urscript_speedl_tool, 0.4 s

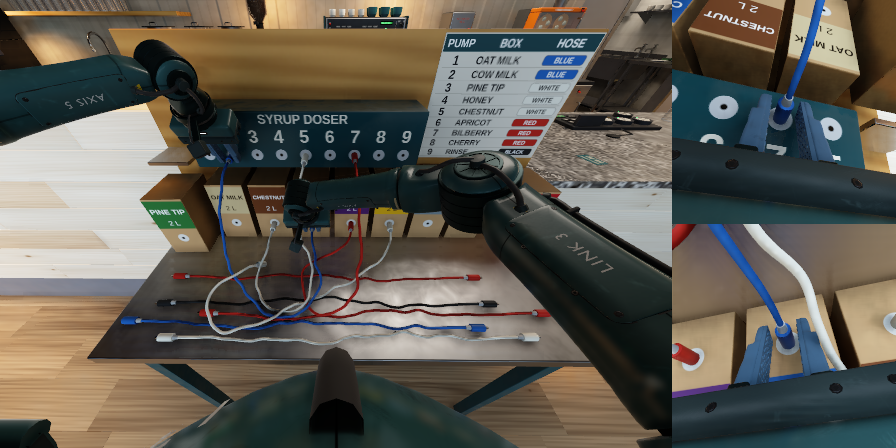R -69 436 481, 1 85 52, -100 2 -1, 26. L -254 231 504, -1 87 50, -100 0 -2, 26. Base. Head 0 41. Camera 1303, 0 66 75, 100 0 0

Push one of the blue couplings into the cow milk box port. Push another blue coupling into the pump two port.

speedl(in_tool([0.013, 0.000, -0.100, 0.00, 0.00, 0.00]), a=5) # right
rq_move(194) # right
speedl(in_tool([0.008, 0.004, -0.078, 0.00, 0.00, 0.00]), a=5) # left
rq_move(194) # left
set_base([0.000, 0.000, 0.000])
set_head([0.00, 0.00])
